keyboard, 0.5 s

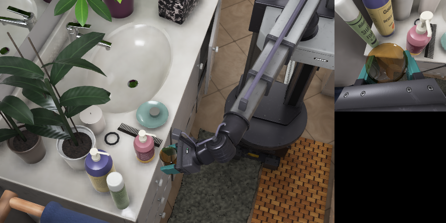R -22 1109 530, -84 54 5, 7 1 100, 53. Base. Camera 1257, -2 84 54, 100 2 0

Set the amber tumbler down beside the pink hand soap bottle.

> a82 r1 s1 x10
